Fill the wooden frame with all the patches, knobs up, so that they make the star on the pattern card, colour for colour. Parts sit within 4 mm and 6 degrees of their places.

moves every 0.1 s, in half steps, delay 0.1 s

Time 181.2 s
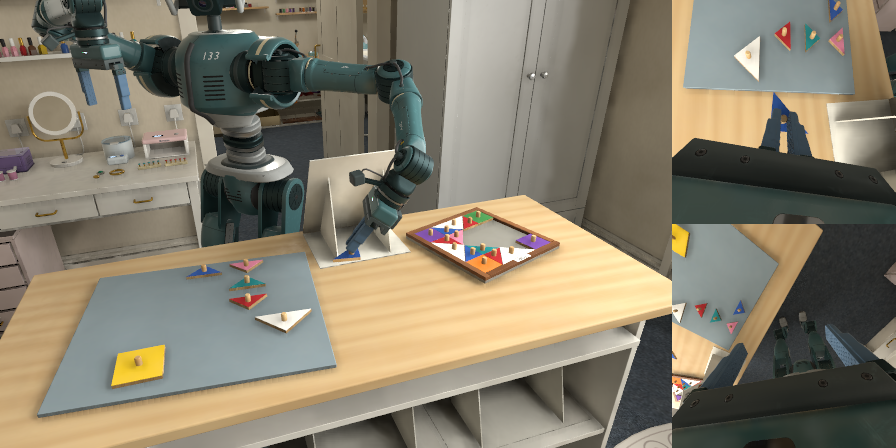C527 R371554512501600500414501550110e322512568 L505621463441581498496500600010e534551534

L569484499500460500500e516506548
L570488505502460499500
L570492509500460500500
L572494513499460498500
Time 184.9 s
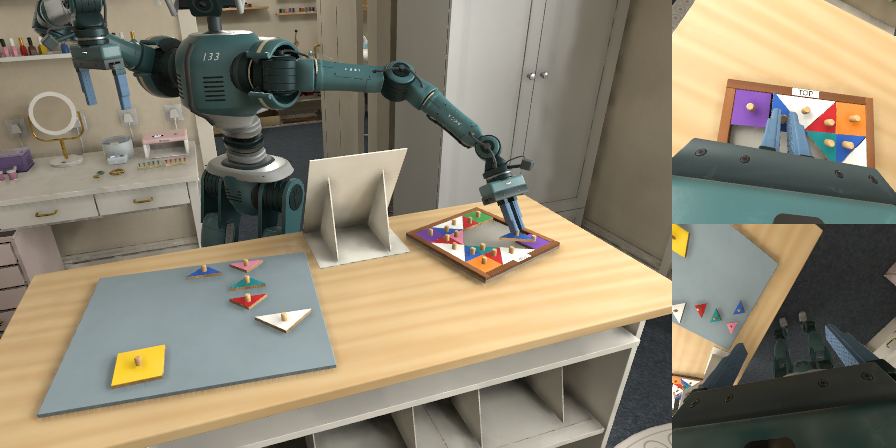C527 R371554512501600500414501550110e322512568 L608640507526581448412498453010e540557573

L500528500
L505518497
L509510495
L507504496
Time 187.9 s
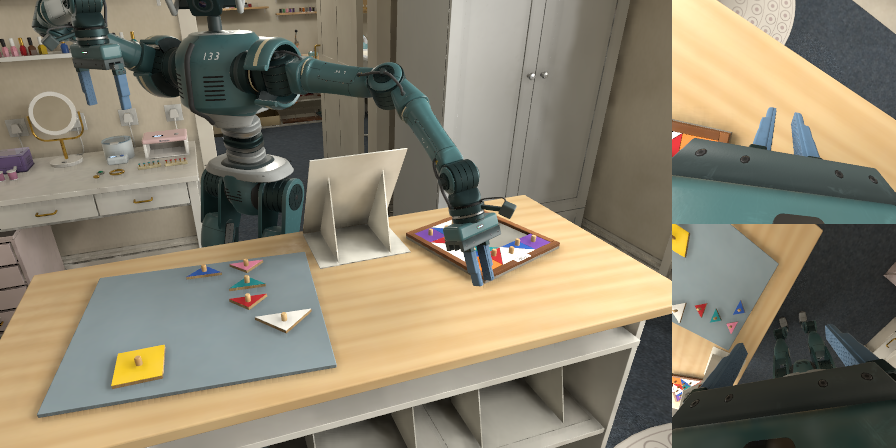C527 R371554512500600500414501550110e322512568 L568636446522593471421499439023e529552524

L399500455505462506500e466502450
L399502461505462504500
L392502465503462505500
L392506472503462505500
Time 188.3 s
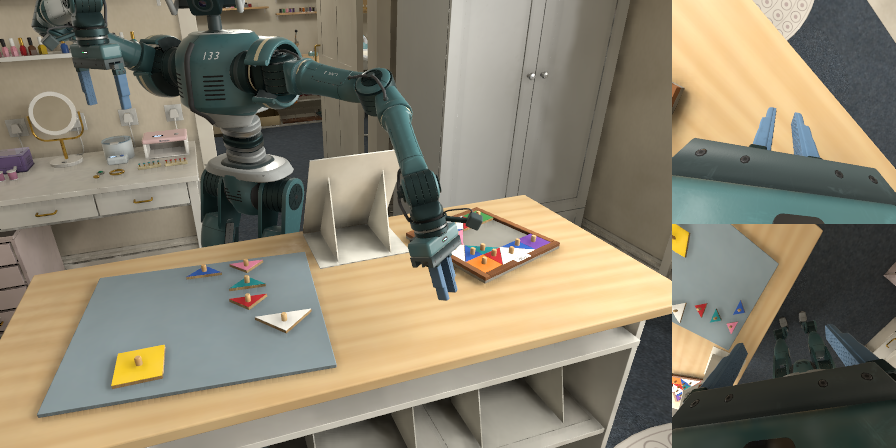C527 R371554512500600500414501550110e322512568 L548635436525595481440500420023e521553514

L390506478503460505500
L391506484503460505500
L387506490500462504500
L388508496501462502500e454494467
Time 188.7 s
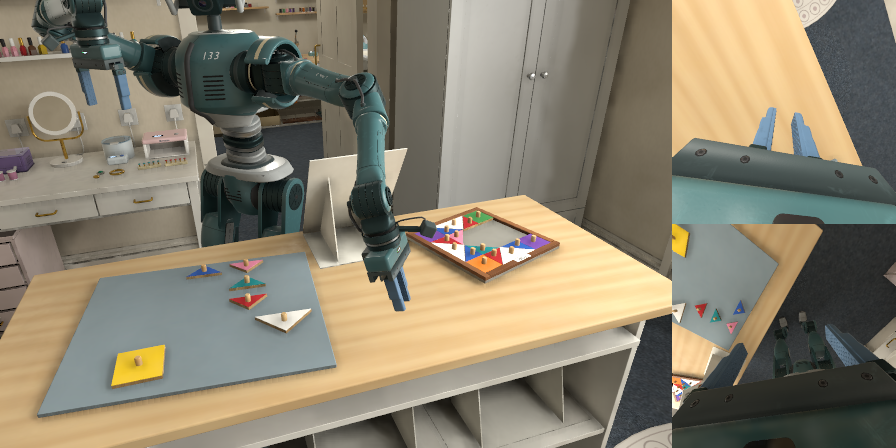C527 R371554512500600500414501550110e322512568 L525636431526596490464500407023e512554506

L386508502500462500500
L386508505500462500500
L390508513499462498500
L390510518501462497500
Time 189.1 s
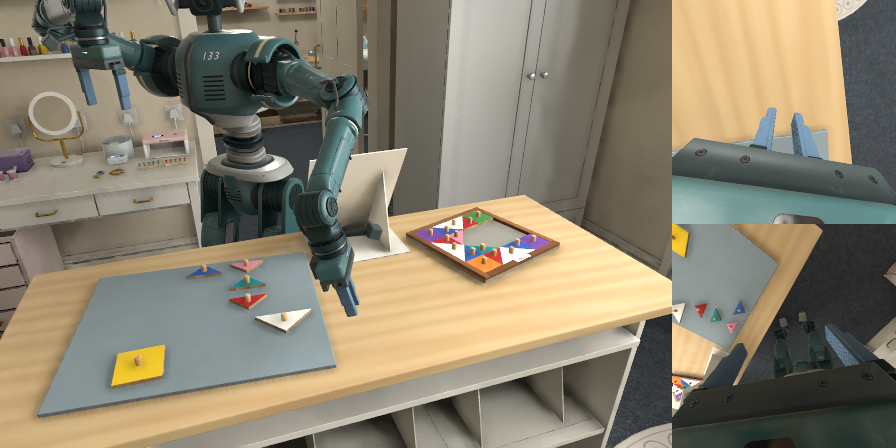C527 R371554512501600500414501550110e322512568 L502638431528596498490500400023e503553499

L390510522501462497500
L395510527502462495500
L413506527502468495500
L438504520501478497500
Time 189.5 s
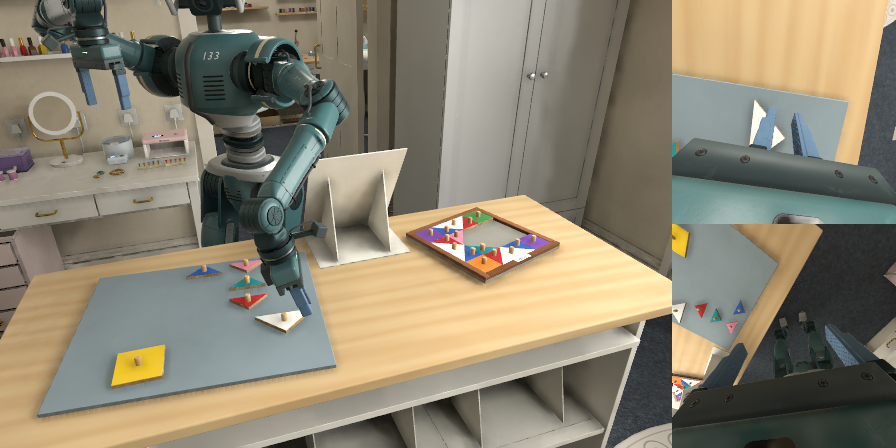C527 R371554512500600500414501550110e322512568 L479639436530595506518501402023e492554494

L470502511502488499500
L488502504
hold
hold
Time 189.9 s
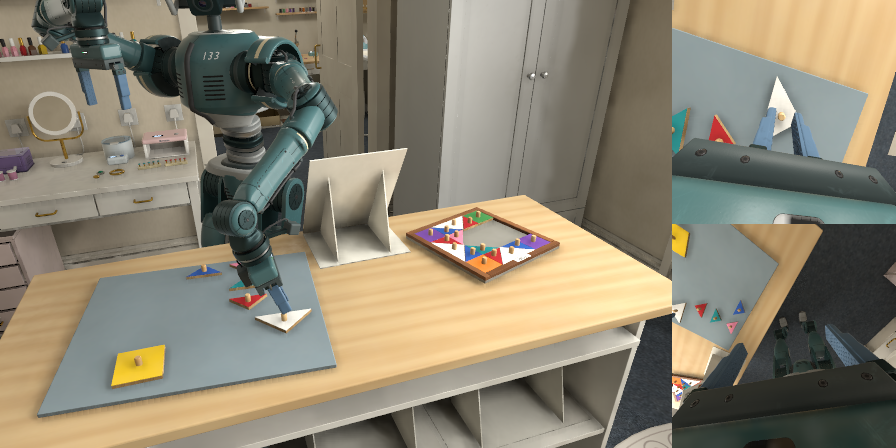C527 R371554512501600500414501550110e322512568 L471640439531594510528501404023e487555492

L501514502
L501526502
L501528502
L500522500498500501477
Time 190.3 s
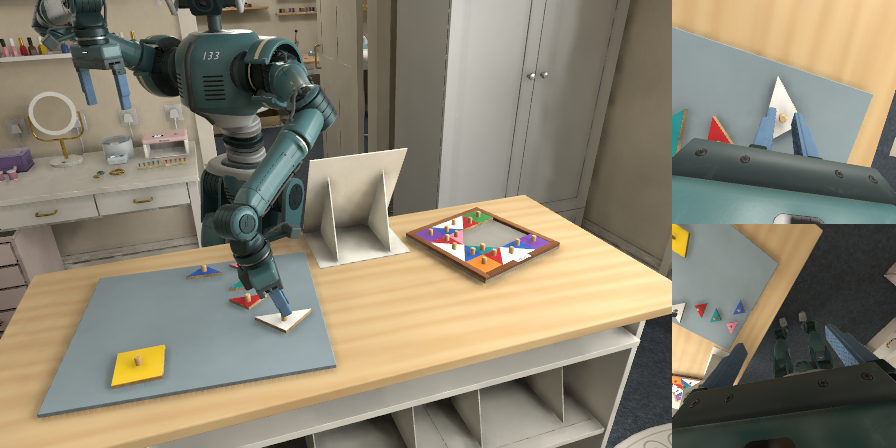C527 R371554512501600500414501550110e322512568 L471643439531594510528501404023e486557492

hold
L500502500
hold
L500492500
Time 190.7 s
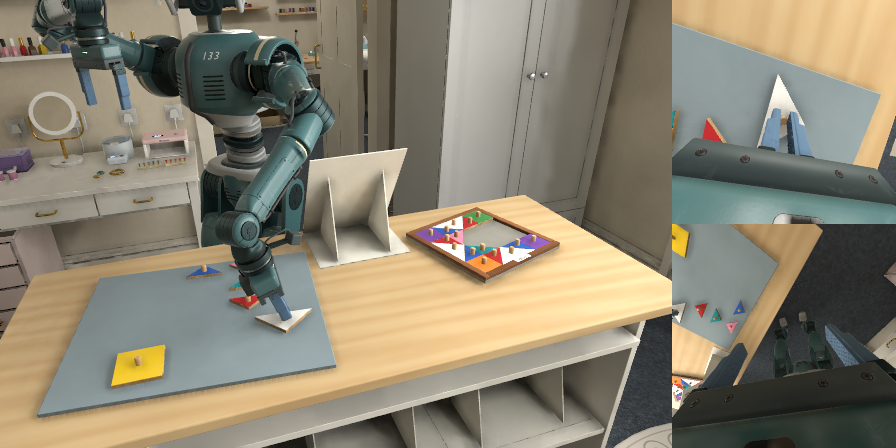C527 R371554512501600500414501550110e322512568 L471645439531595510528501404011e486558492

L502470499
L499450498
L500460500
L500484500
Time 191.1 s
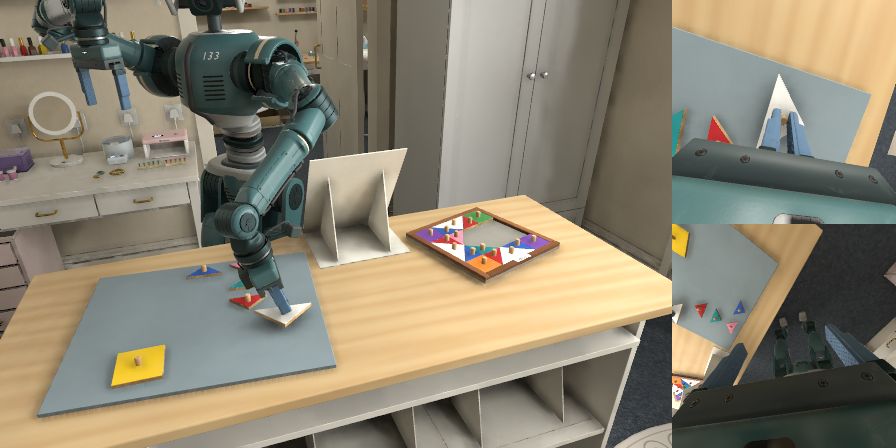C527 R371554512501600500414501550110e322512568 L471640439531595509528500404010e488555492

hold
hold
hold
hold
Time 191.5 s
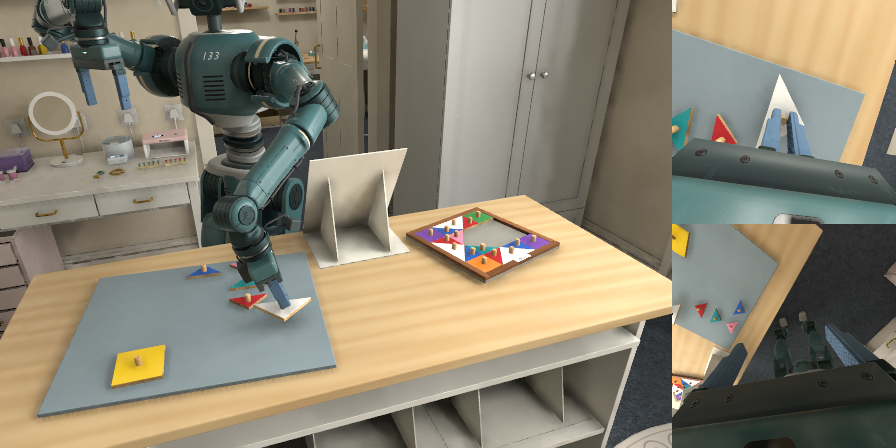C527 R371554512501600500414501550110e322512568 L471638439531595510528501404011e488554492

L531500504500504500500e518490504
L564498508500510500500
L595494510500512500500
L611494511500516500500
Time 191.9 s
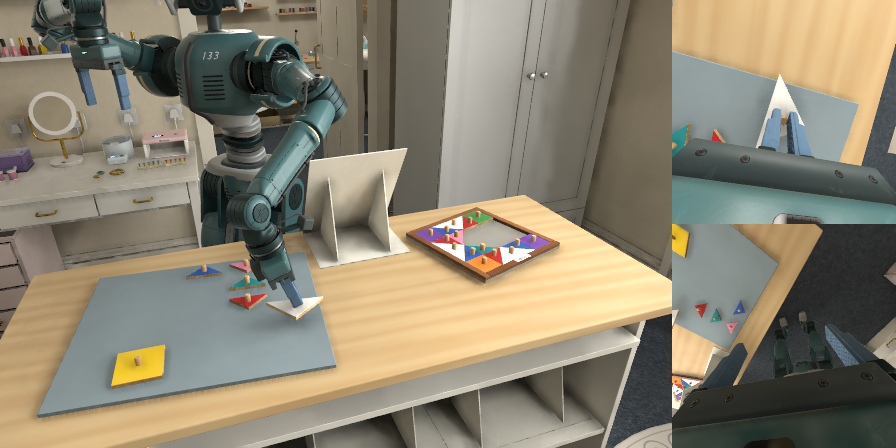C527 R371554512501600500414501550110e322512568 L477638440531595509525501403011e492552494

L619494513502516499500
L620494515501516497500
L618494516499518498500
L616494517500518500500
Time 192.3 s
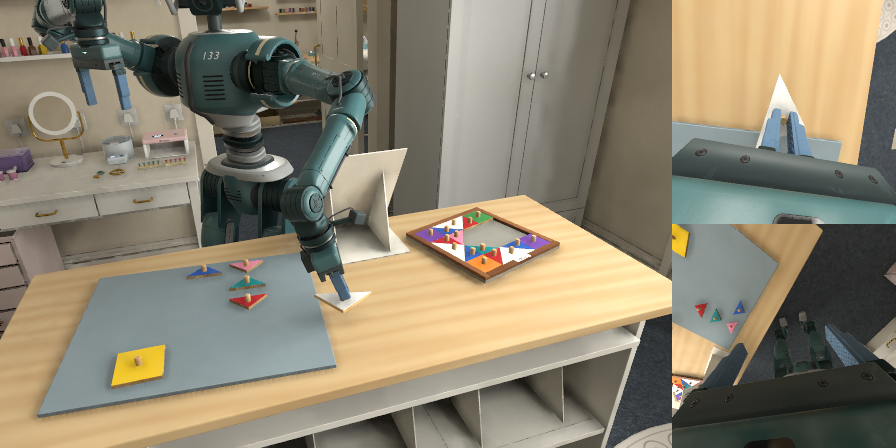C527 R371554512501600500414501550110e322512568 L504637443533594505512501401011e507551502

L617494519500518500500
L617492519499518498500
L616494521499518498500
L617494523500518500500
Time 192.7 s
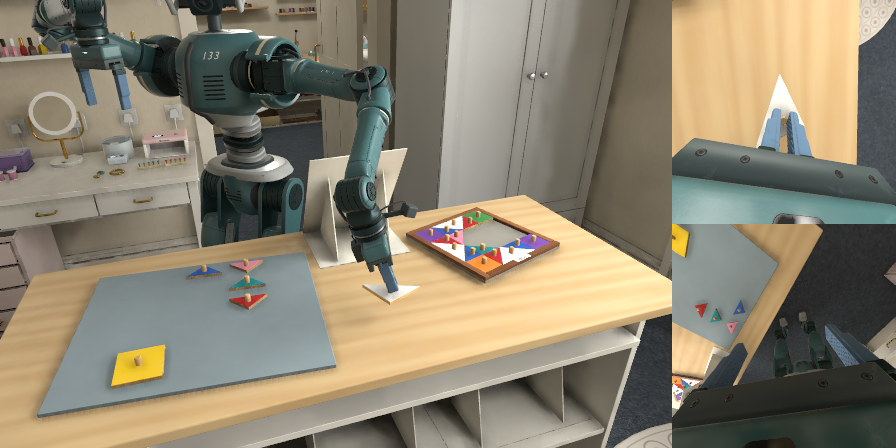C527 R371554512501600500414501550110e322512568 L528635446533595500499500400011e519551512

L618494525500518500500
L615492527499520498500
L616492533499520498500
L613492537500522500500
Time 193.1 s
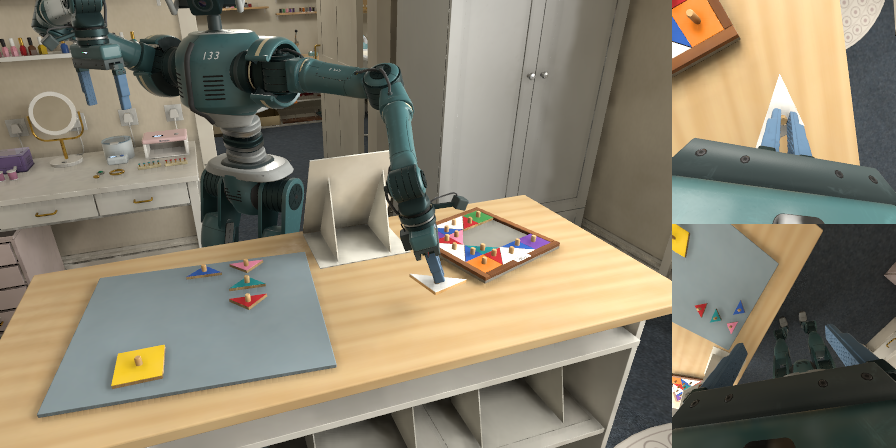C527 R371554512501600500414501550110e322512568 L552634452532595495485500401011e527551521

L609494543500522500500
L606494549499524498500e523506545
L599496562499524498500e528510555
L591500573500526500500e527510562
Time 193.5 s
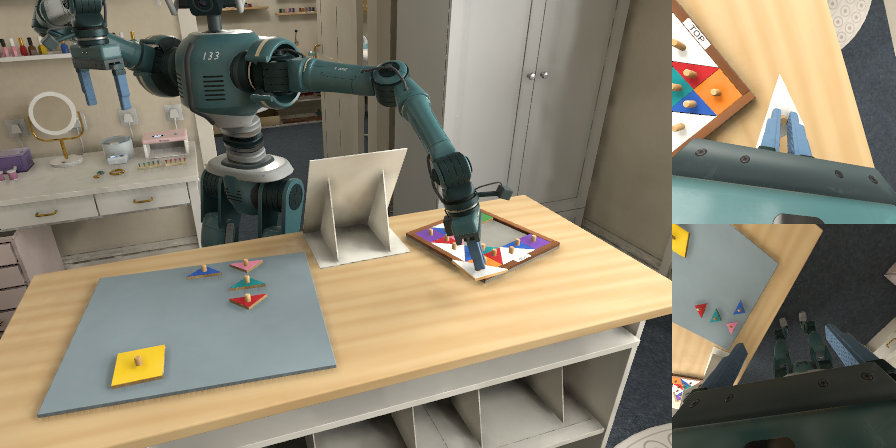C527 R371554512501600500414501550110e322512568 L575633461531595490469500405011e532551530

L580502583500526500500e527504570
L571504592500526500500e526506577
L563506598500526500500e522510583
L557508603500524500500e517510586
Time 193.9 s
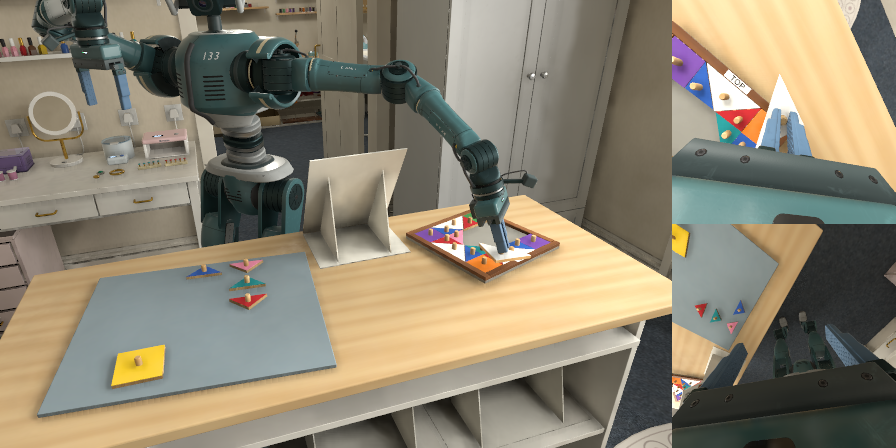C527 R371554512501600500414501550110e322512568 L591634479528595484452499412011e537553544

L551508604500524500500e511512587
L546508607500524500500e507516584
L540508610500524500500e503520581
L538508613500522500500
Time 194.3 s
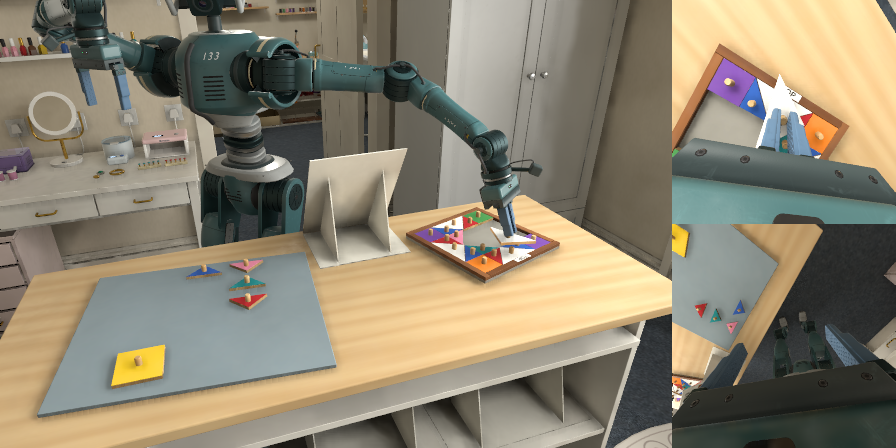C527 R371554512501600500414501550110e322512568 L601636501525594478438498422011e540555562

L533508613501522502500
L529508609503522501500
L522508592502518499500
L515506564500512500500
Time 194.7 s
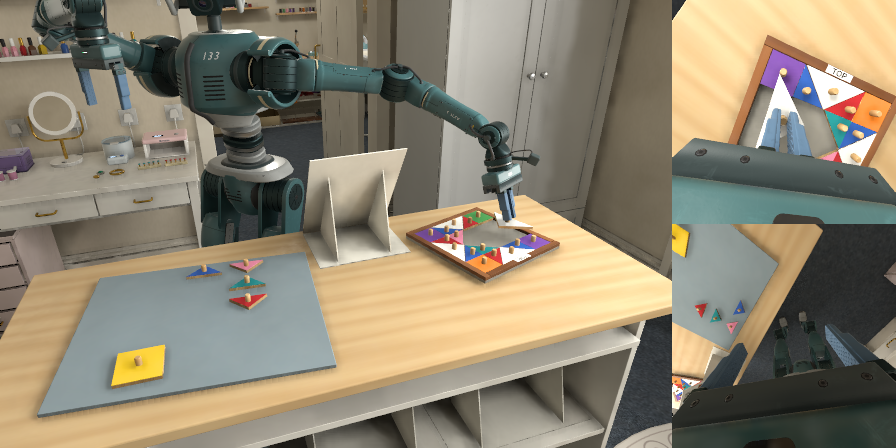C527 R371554512501600500414501550110e322512568 L608638524521595475426498433011e539559577

L508502534500506500500
hold
L500500500
hold
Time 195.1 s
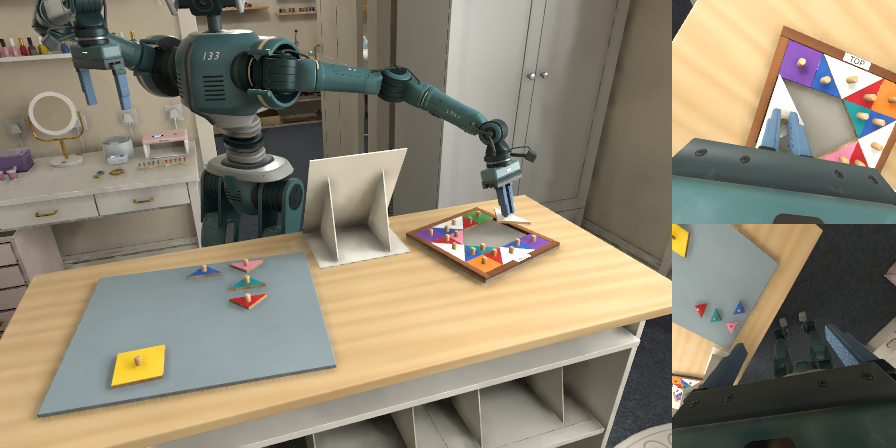C527 R371554512501600500414501550110e322512568 L609638530520594474424498436011e538560581

L500504500
L500520500
L502536499
L503536501
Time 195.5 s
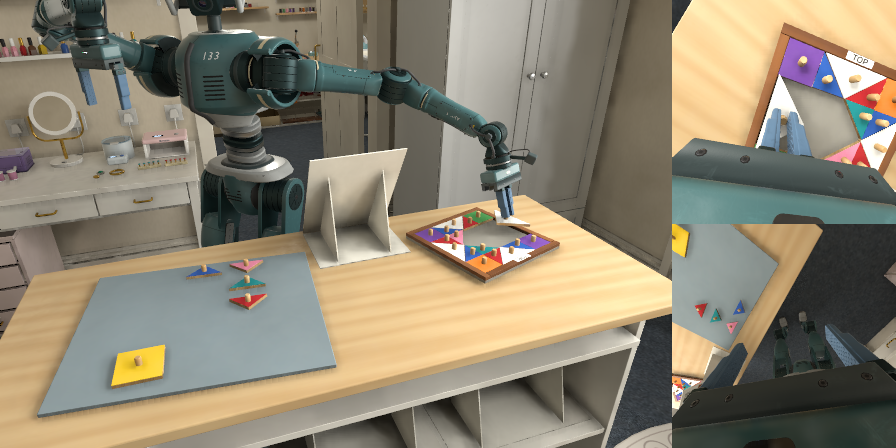C527 R371554512501600500414501550110e322512568 L609641530520594474424498435011e538561581

L500524500
L501514502
L503508501
L503506501
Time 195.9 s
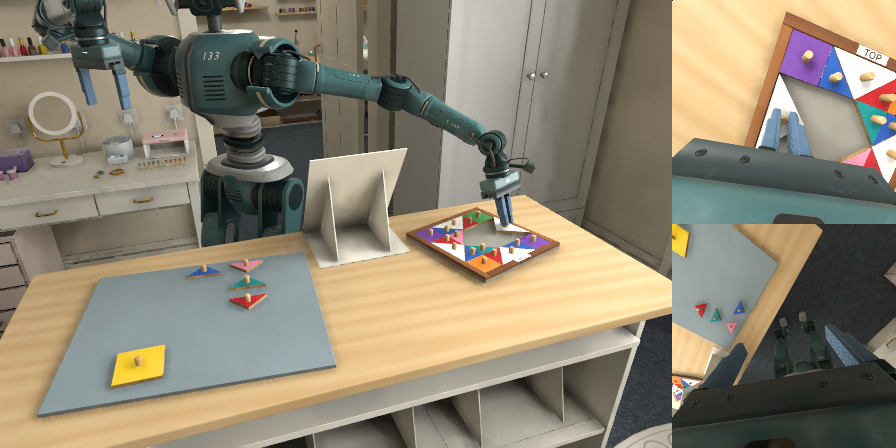C527 R371554512501600500414501550110e322512568 L610646530520594474424498435011e538565578

L501504502500500500513
hold
hold
hold
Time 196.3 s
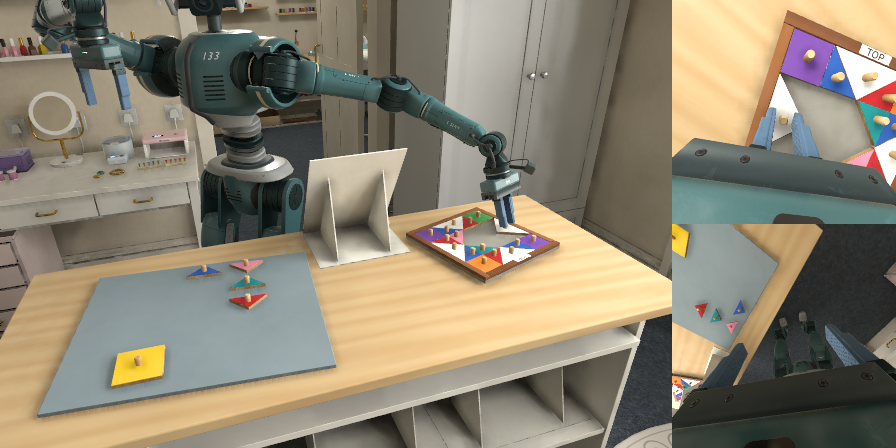C527 R371554512501600500414501550110e322512568 L610646530520594473424498436024e537566578

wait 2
L500478500
L497460495503500501500
L482466478505496504500
L463484454508492507500e508474485
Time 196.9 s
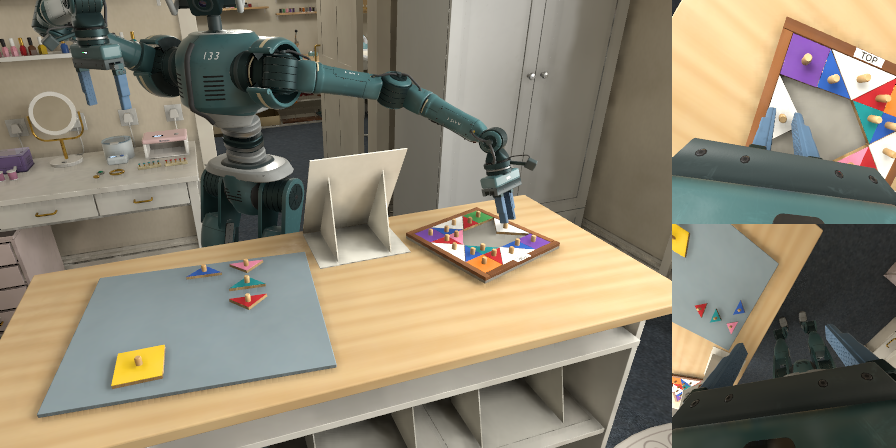C527 R371554512501600500414501550110e322512568 L610642530520595474424498435024e538563579

L445492432512490510500e508474471
L433490417514486513500
L427490418514484515500
L426492417514484515500
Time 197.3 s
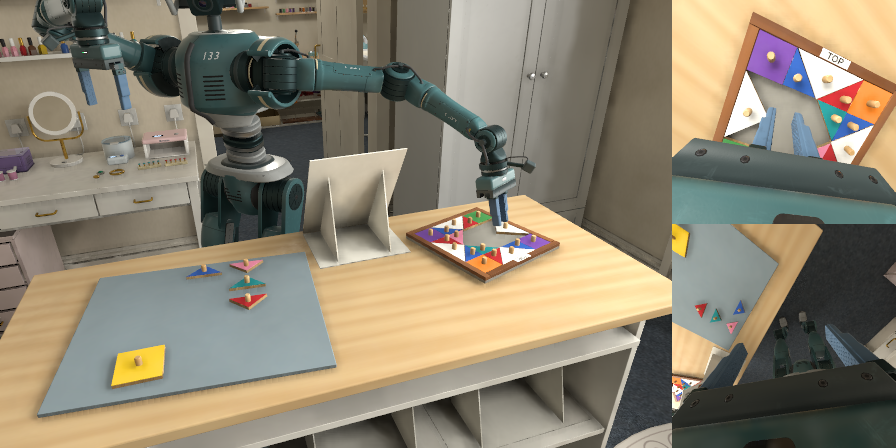C527 R371554512500600500414501550110e322512568 L599639517515597483429498430024e540557573

L424492417513486516500
L423492416512486514500
L421492417512484514500e494498431
L419492420510484515500
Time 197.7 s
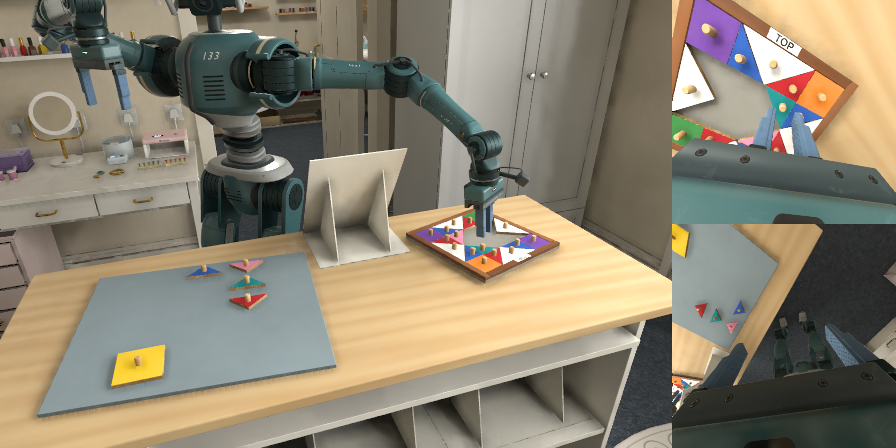C527 R371554512500600500414501550110e322512568 L584637500505600494437499422024e540552559

L417492421507486514500
L414494425508486512500
L413496430507484510500
L406496431505484509500
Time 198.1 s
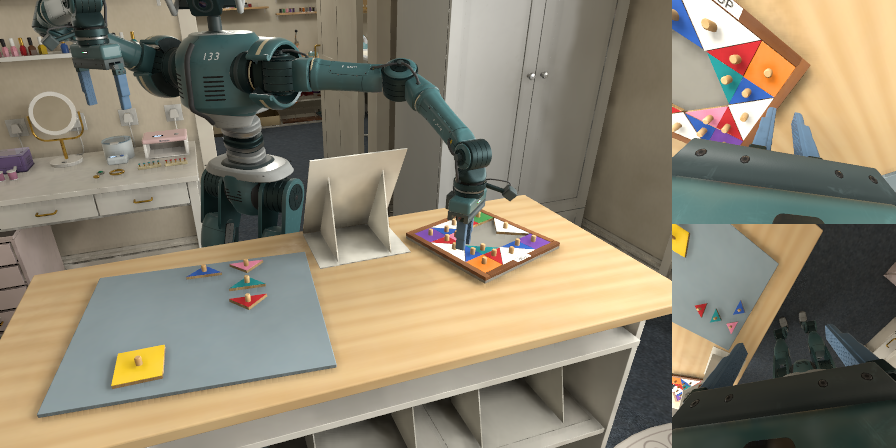C527 R371554512501600500414501550110e322512568 L567636484496600501446499416024e538552546

L406498438504486507500
L401498443502486504500
L398500449500484500500e486504473
L397502456498484496500
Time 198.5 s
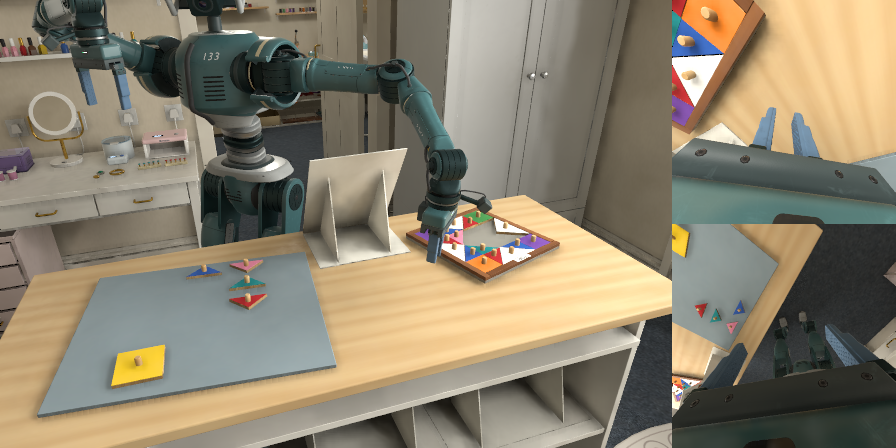C527 R371554512500600500414501550110e322512568 L547635471491600504455500411024e535551536

L393502462495484496500
L392504470496484493500
L390504473495484489500
L392506477495484487500
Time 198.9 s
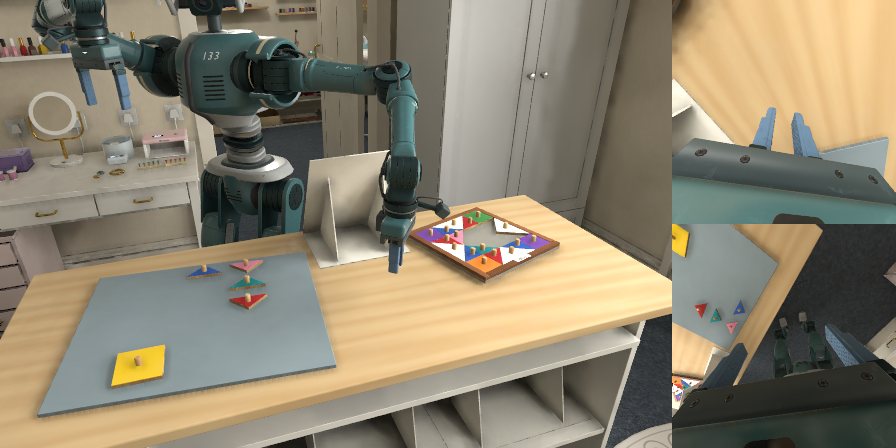C527 R371554512500600500414501550110e322512568 L528635464494600502465500406024e533551531

L391506479495484487500
L393506483497484486500
L392506486496482484500
L391506488495482482500
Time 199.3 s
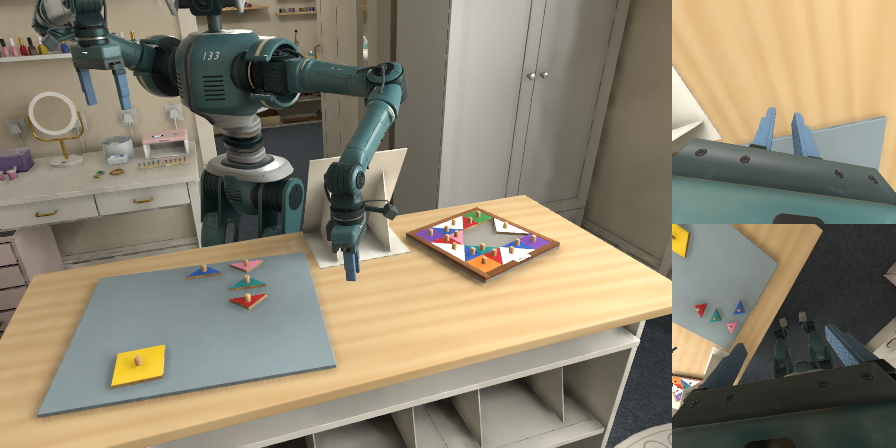C527 R371554512500600500414501550110e322512568 L505636459505600499475500403024e527551522

L393508492497484481500e439498428
L393508492499484480500e423498425
L394506491498484479500e409500423
L393508496498484479500
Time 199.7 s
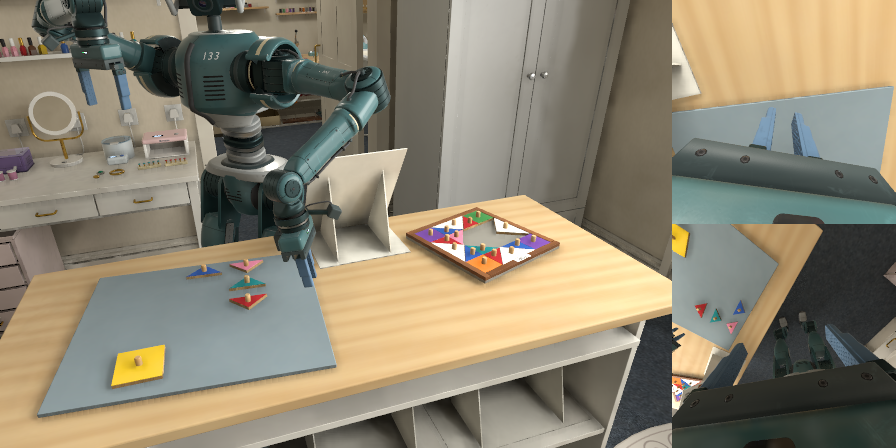C527 R371554512500600500414501550110e322512568 L483638457519598498487500401024e514551507

L392508499498484479500
L396508499500484478500
L414506499500488482500
L437504501500490487500
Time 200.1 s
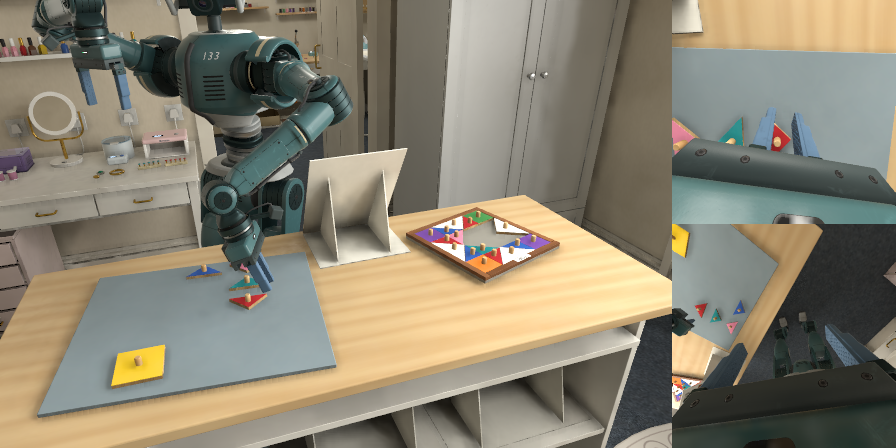C527 R371554512500600500414501550110e322512568 L458639456536593501500500400024e492553494

L470502502
L489502501
L500500500500500500500
hold
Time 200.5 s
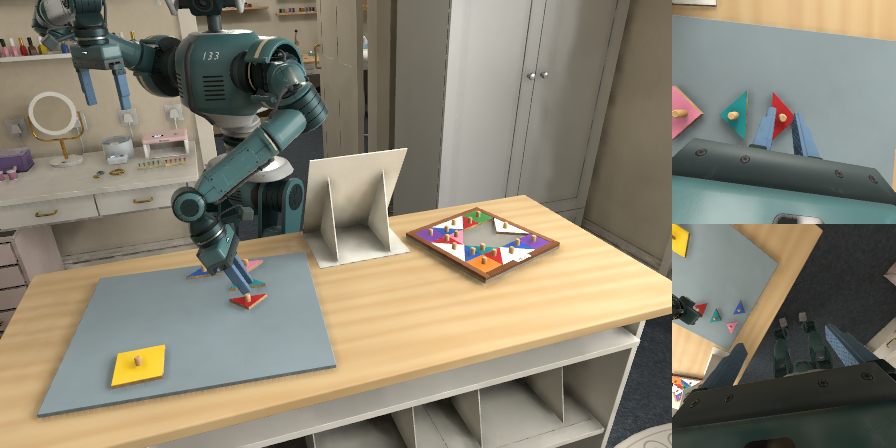C527 R371554512501600500414501550110e322512568 L450640456542591502505500400024e482555490

L499502498
L501514497
L502526499
L502526499
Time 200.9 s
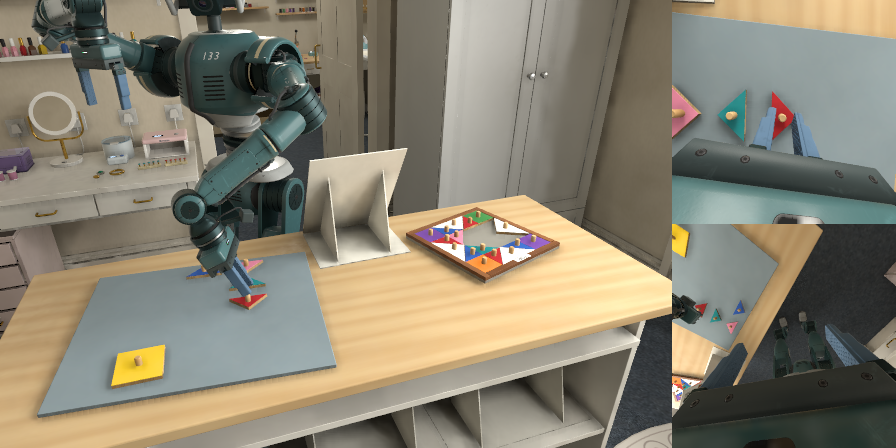C527 R371554512501600500414501550110e322512568 L450642456542591502505500400024e482555490

L500522500500502500476
hold
hold
L500498500
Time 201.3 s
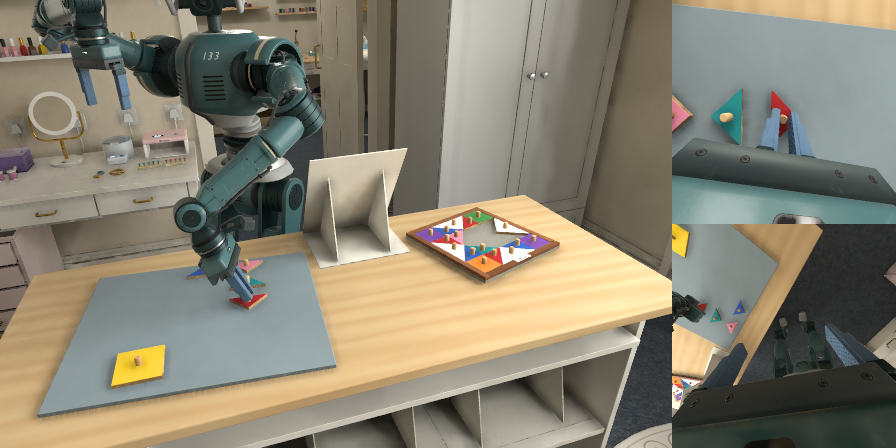C527 R371554512501600500414501550110e322512568 L450645456542591502504500400013e480557490

L500494500
L500470500
L500450500
L500460500
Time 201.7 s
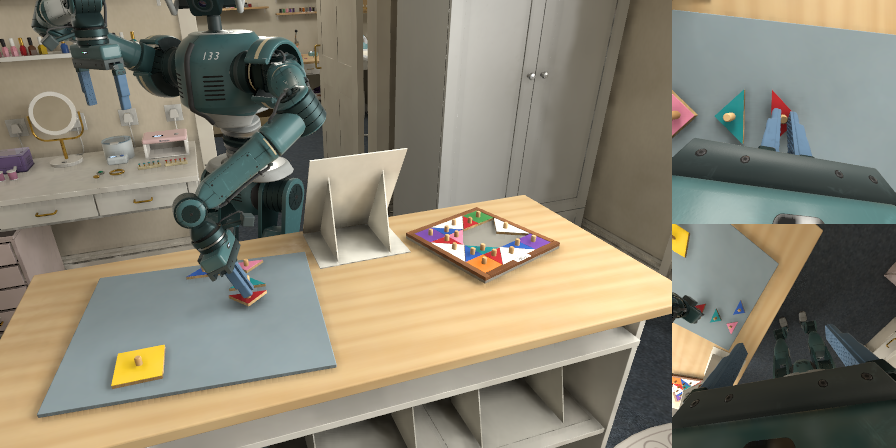C527 R371554512501600500414501550110e322512568 L450641456542591502504500400011e481556490

hold
hold
L500500500
L504498500
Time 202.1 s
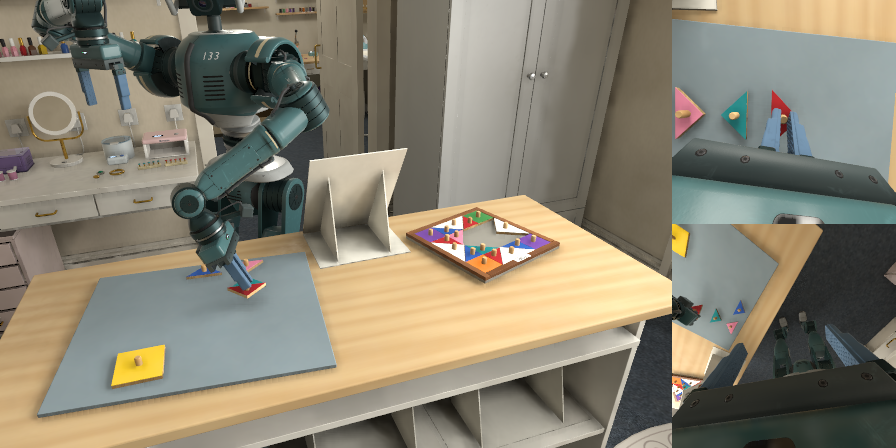C527 R371554512501600500414501550110e322512568 L450638456542591502504500400011e483554491

L530498498e521490505
L562498498
L590498497
L606496497
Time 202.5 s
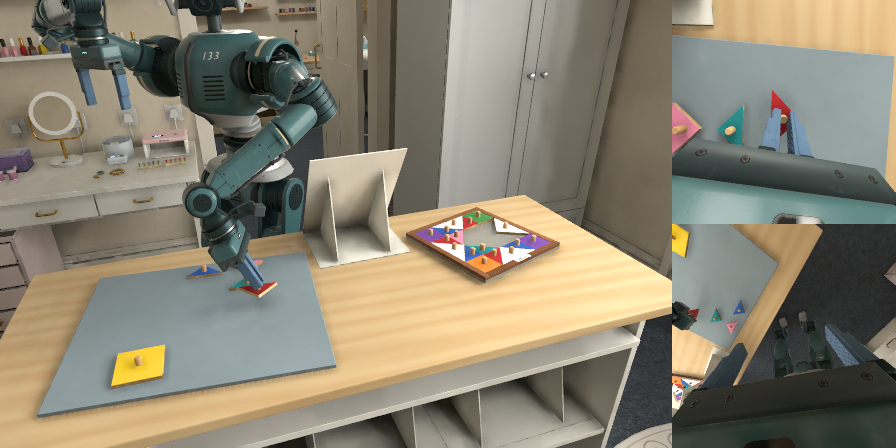C527 R371554512501600500414501550110e322512568 L458637455542591502504500400011e487552492

L616494499
L616494499
L616496499
L614496500
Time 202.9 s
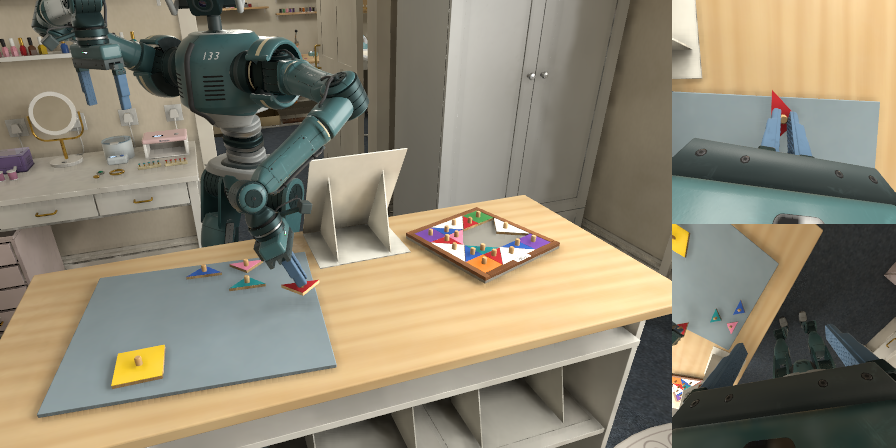C527 R371554512501600500414501550110e322512568 L482636455542591502504500400011e504551499

L615494502499500498500
L616494504
L617494505
L615496506
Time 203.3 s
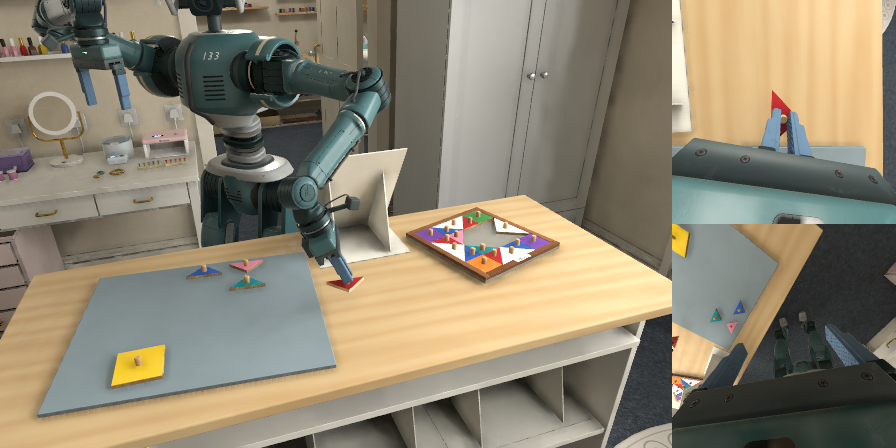C527 R371554512501600500414501550110e322512568 L506635456542591502504500400011e517551510

L614496507
L615494509
L615492511
L615494513499500498500
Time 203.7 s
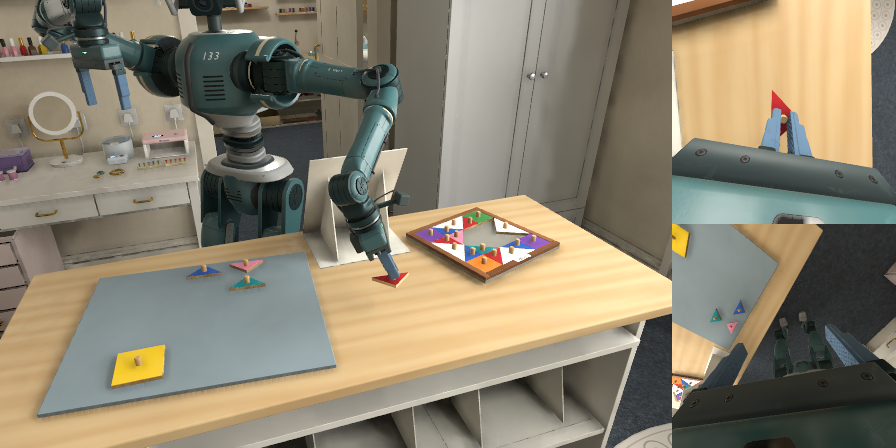C527 R371554512501600500414501550110e322512568 L530635457542591502504500400011e525551519

L616494515
L612494517
L614492521
L614492525e511506526
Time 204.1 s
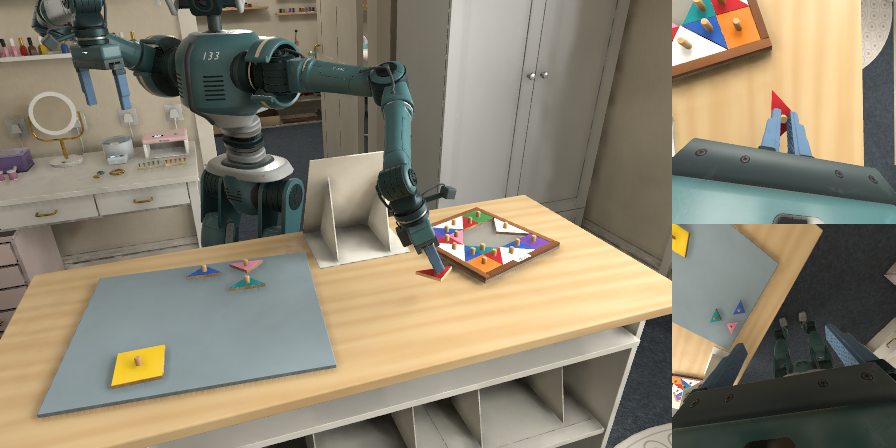C527 R371554512501600500414501550110e322512568 L551634460542591502504500400011e530551526

L612492530e511506526
L610492536e510506524
L605492543499504498500
L600494555499506498500
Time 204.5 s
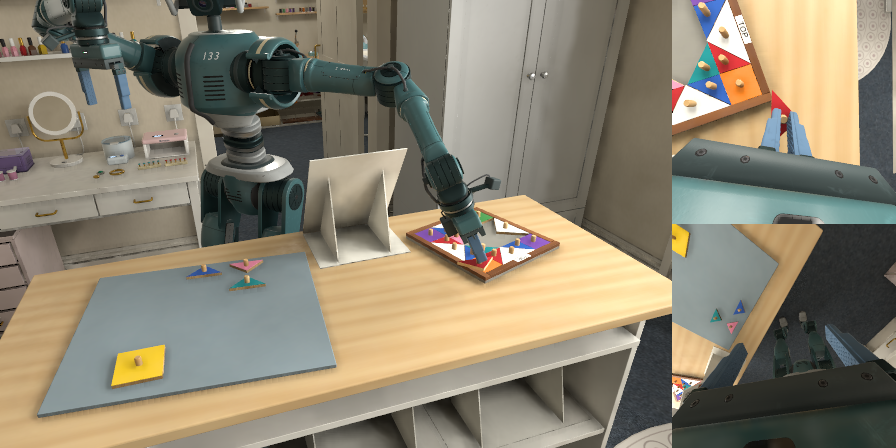C527 R371554512501600500414501550110e322512568 L574632466541591502504500400011e533552531

L590496571500510500500
L576502583500514500500e525504570
L565506592500520500500e527508587
L554512596500524500500
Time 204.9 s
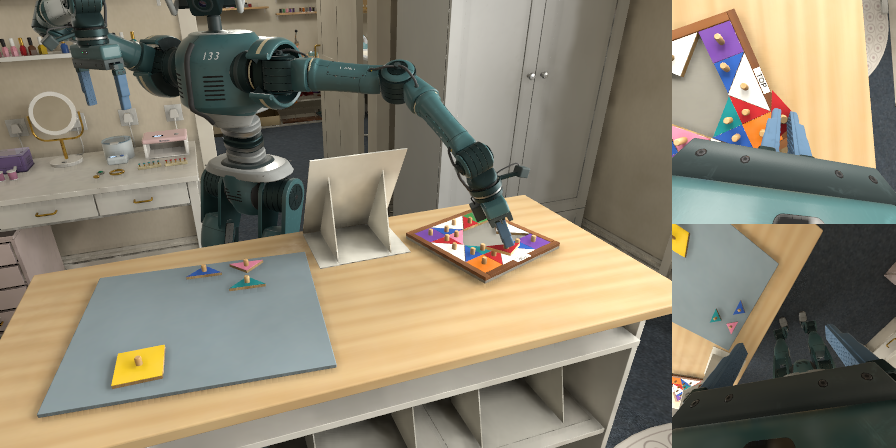C527 R371554512501600500414501550110e322512568 L594632483542591498495499400011e537552542

L549514601500524500500
L546516604500526500500
L543516602501526502500e504512583
L540514601501524502500e500520579
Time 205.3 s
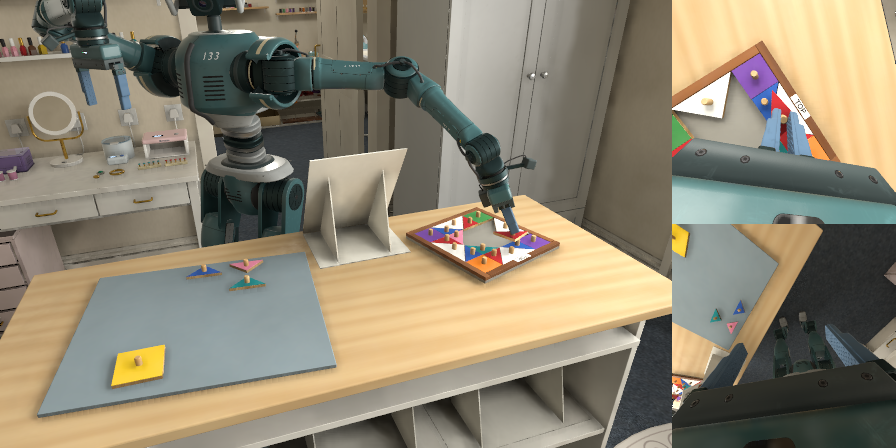C527 R371554512501600500414501550110e322512568 L605635503540591490477499403011e540553560

L533512582500518500500
L524510560500512500500
L511506530502508499500
L504502512
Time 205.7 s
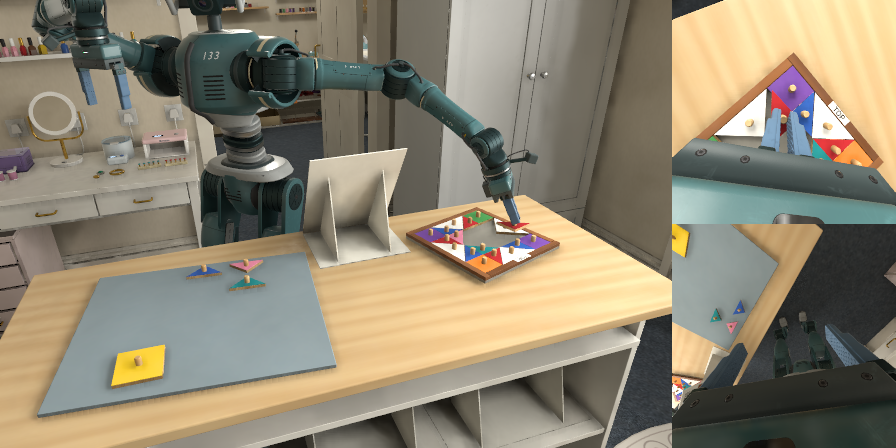C527 R371554512501600500414501550110e322512568 L611638519538591485466499406011e540556573

hold
hold
L500518500
L501534502
